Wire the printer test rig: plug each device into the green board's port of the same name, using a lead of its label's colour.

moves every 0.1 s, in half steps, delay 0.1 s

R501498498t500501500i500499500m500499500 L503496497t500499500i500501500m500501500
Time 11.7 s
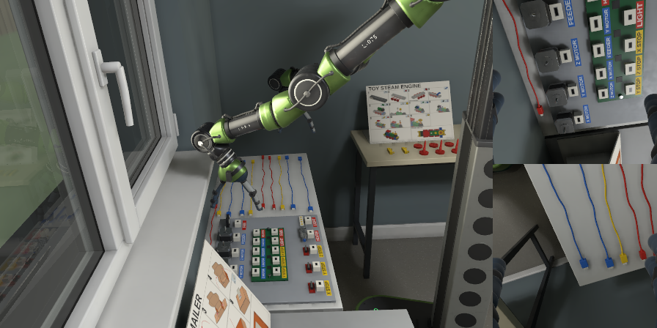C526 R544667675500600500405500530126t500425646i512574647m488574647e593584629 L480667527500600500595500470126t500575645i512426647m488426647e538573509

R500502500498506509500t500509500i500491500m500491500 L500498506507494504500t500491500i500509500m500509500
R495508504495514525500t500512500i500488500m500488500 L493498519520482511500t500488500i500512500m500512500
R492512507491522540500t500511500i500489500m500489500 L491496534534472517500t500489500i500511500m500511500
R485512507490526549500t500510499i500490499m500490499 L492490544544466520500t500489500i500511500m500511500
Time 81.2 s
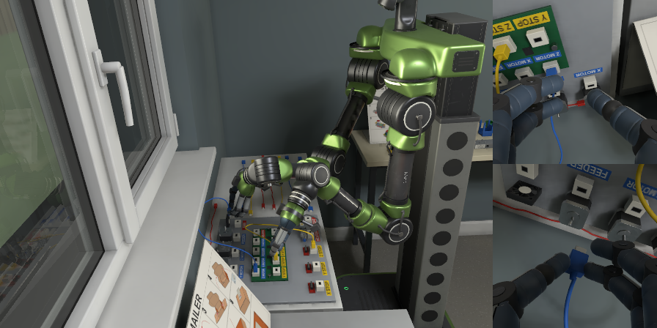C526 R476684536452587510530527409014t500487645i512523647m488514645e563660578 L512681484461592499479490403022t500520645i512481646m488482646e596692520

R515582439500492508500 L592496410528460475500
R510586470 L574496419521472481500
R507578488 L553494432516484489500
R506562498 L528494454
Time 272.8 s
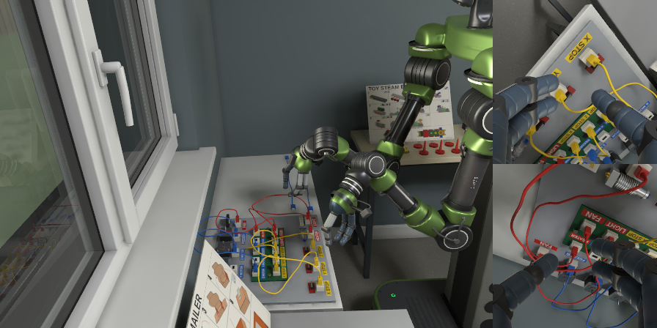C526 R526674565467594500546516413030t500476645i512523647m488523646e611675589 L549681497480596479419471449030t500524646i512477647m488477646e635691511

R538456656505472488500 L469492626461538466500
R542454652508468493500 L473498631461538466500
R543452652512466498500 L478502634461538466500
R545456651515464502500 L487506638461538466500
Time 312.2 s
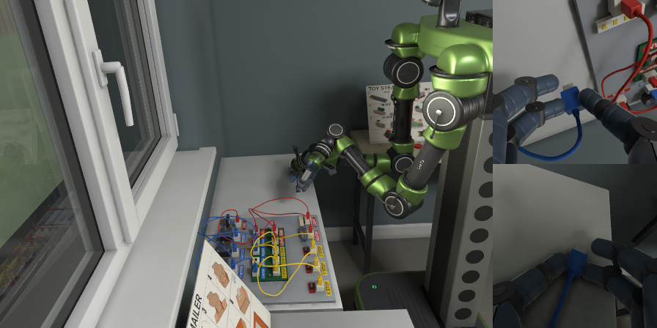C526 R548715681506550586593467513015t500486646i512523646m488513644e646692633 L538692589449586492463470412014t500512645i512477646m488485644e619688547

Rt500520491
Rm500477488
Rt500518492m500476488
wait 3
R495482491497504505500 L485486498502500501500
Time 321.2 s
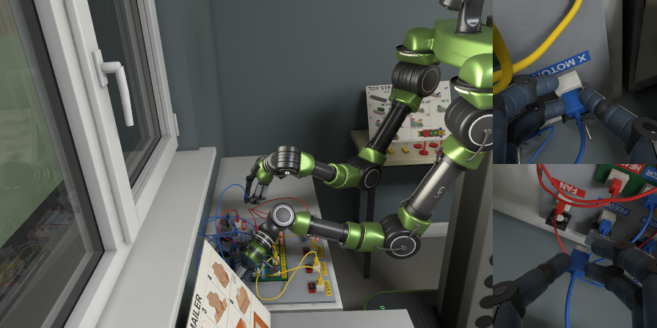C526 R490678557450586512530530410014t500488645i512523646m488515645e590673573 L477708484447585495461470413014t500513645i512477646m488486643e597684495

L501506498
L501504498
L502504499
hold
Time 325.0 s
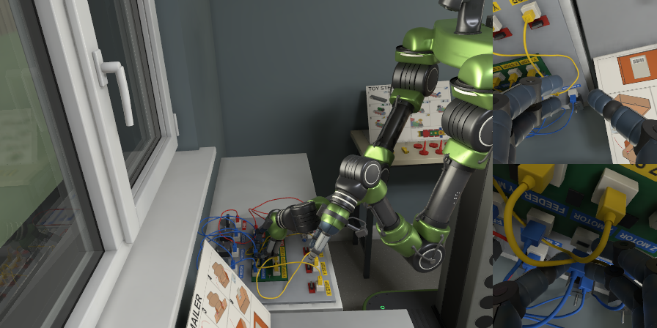C526 R495704514448585509533530410014t500488645i512523646m488515645e592664554 L532668464460591512461495408023t500520645i512481646m488481647e609688485

R498506501
R501508502
R501508502
R503510503
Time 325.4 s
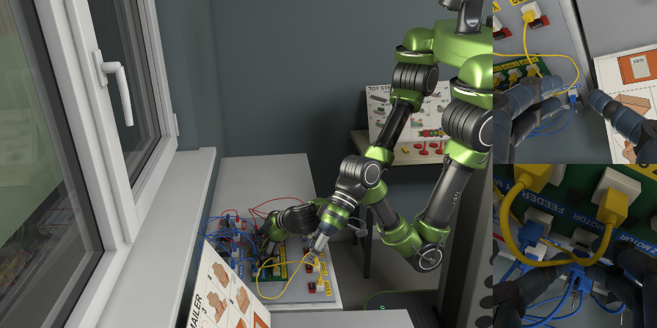C526 R495705514447584508534530411014t500488645i512523646m488515645e592664554 L532668464460591512461495408023t500520645i512481646m488481647e609688485

R503512503
R503516503
R501520504
R501524504
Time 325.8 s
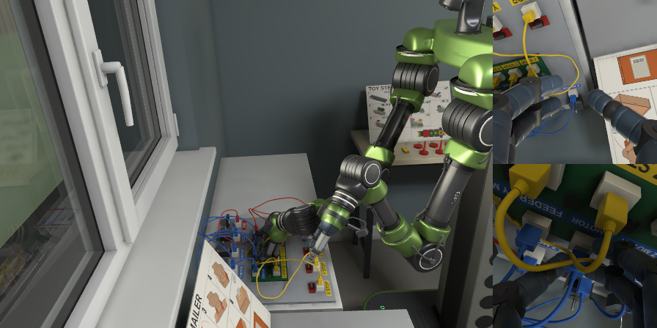C526 R495706514447584508533530411014t500488645i512523646m488514644e592664554 L532667465460591512461495408023t500520645i512481646m488481647e609688485

R501530504
R501530504501500498500
R501526504
hold
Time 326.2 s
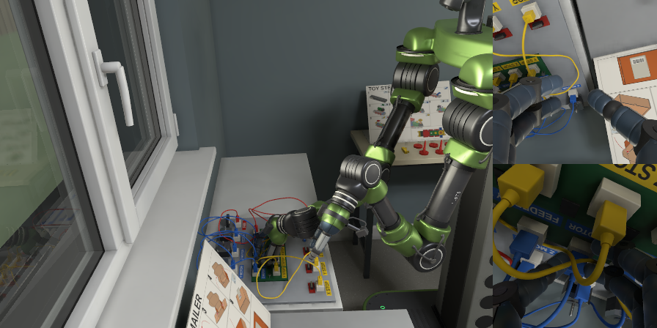C526 R495708514446584508533530411014t500487645i512523646m488513644e592664554 L532667464460591512461495408023t500520645i512481646m488481647e609688485

R501512504
R501504504
hold
R501504504
hold
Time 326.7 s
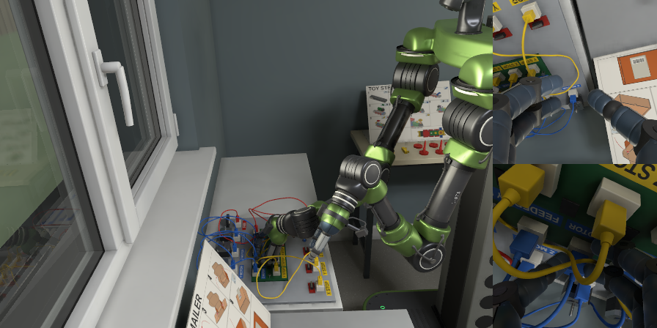C526 R495708514447584508533530411014t500487645i512523646m488514644e592664554 L532668464460591512461495408023t500520645i512481646m488481647e609688485

hold
R501502504t500491500i500496500m500506503 Lt500509500i500491500m500491499
R502498501t500490500m500507504 Lt500517500i500483500m500483499
R507488502t500489500m500508504 Lt500524500i500475500m500476500
R513472500t500494500m500507502 Lt500524500i500475500m500475500
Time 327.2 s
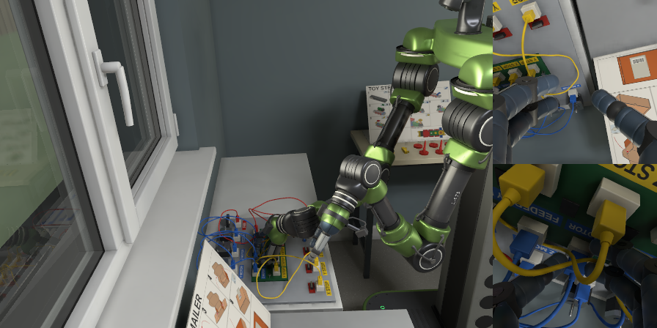C526 R495708514447585509534530411021t500481645i512520646m488518646e592664554 L532668464460591512461495408043t500531645i512471647m488471646e609688485

R523452499t500500501m500505501
R531434499t500503500m500502500
R544410499m500498499 L504498507
R556390504m500497499 L505498515498500499500
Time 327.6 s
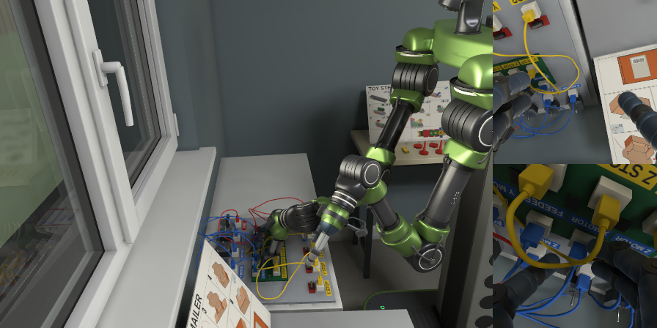C526 R499700514447585509534530411025t500479646i512519646m488523648e595666555 L532668464460591512461495408083t500551645i512450647m488450646e609688485

R562384527494498495500m500497499 L505494532495500497500
R567396555490494488500 L509492550493498496500
R563420592483488484500 L509490570488500495500
R560446618478482482500 L507490588484500494500
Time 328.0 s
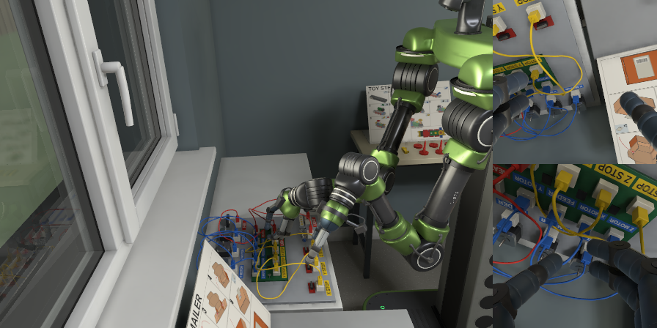C526 R508683518450586505536526411022t500480645i512519646m488520647e599672559 L533667469461592510461493408085t500551645i512450647m488450646e609688488

R561462634474476483500 L508488598480502496500
R562464638473470485500 L507488600479504498500
R563462634474468489500 L509488591479506498500
R562458623475468493500 L510488581481508499500
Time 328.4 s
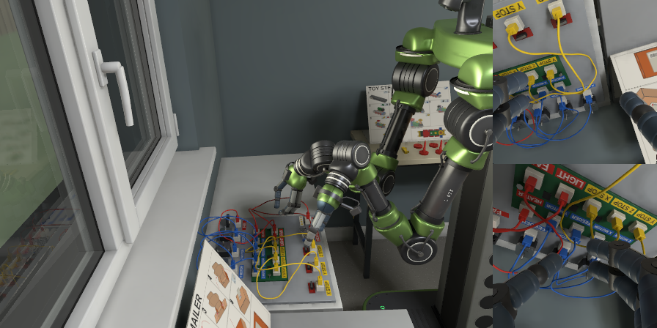C526 R518676539459590485550509414022t500480645i512519646m488520647e604681575 L533665485463593500460484410085t500551645i512450647m488450646e608688496

R556462604480474496500 L511490566485508498500
R546470584485480498500 L510490553489508499500
R531482553491488498500 L508494535493506498500
hold
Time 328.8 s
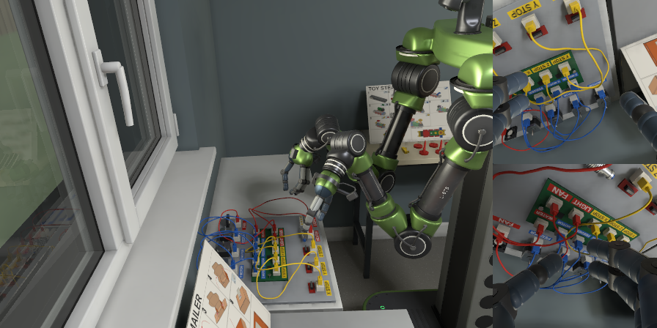C526 R527670556465588468563497422022t500480645i512519646m488520647e608685585 L535664496464593493455476414085t500551645i512450647m488450646e608688500

R507496508
hold
hold
hold
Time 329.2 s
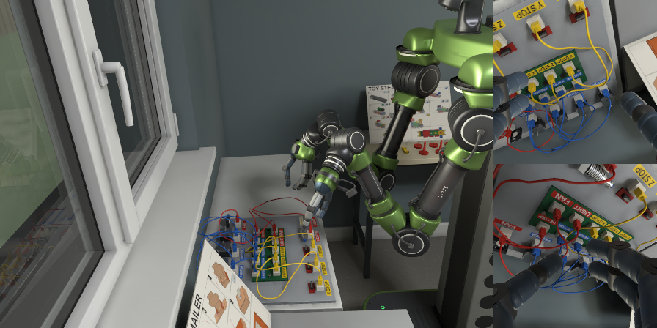C526 R528670557465588468564497423022t500480645i512519646m488520647e608686586 L535664496464593493455476414085t500551645i512450647m488450646e608688501

hold
hold
hold
hold
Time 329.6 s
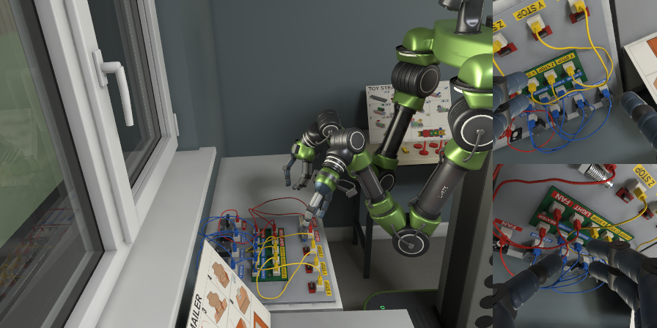C526 R528670557465588468564497423022t500480645i512519646m488520647e608686586 L535664496464593493455476414085t500551645i512450647m488450646e608688501

hold
hold
hold
hold
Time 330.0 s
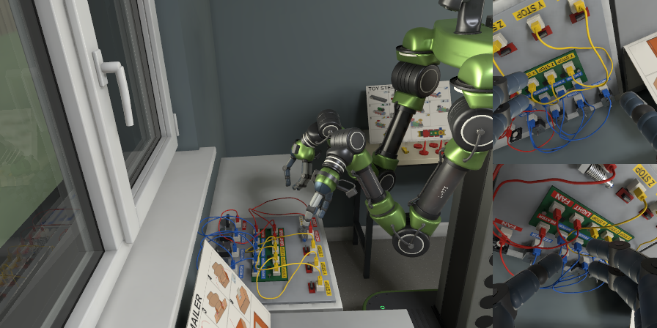C526 R528670557465588468564497423022t500480645i512519646m488520647e608686586 L535664496464593493455476414085t500551645i512450647m488450646e608688501

done
